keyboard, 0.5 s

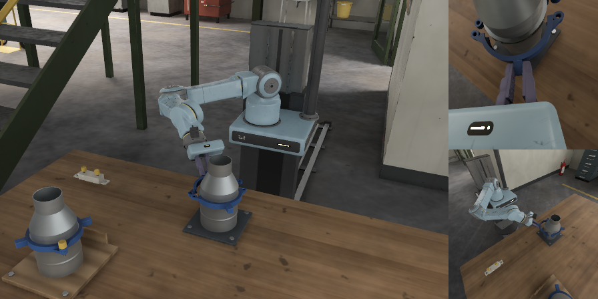R -40 599 1012, 31 57 -76, -93 2 -37, 13. Camera 706, 1 46 89, 100 -3 0

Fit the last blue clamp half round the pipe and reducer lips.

> d9 s21 x13
